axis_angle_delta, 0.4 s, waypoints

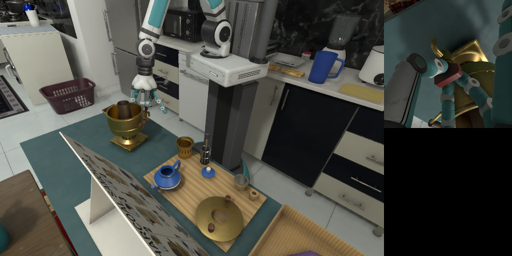R 473 30 886, 17 8 -98, 90 40 19, 14, tips 0 -14 145, 96 -31 143, 9 13 146, -9 13 146, -96 -31 143. Base. Camera 756 805 1341, -48 -67 -57, -83 56 3

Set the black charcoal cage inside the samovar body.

position: -0.3 1.1 4.0; rotation: -0.26 0.25 0.93 0.8; gripper: 2.2; thumb: 0.0 -0.6 0.1; index: 1.0 -0.3 -0.8; middle: 0.3 0.4 0.0; ring: -0.3 0.4 0.0; little: -1.1 -0.4 -0.9
base: 0.0 0.0 0.0
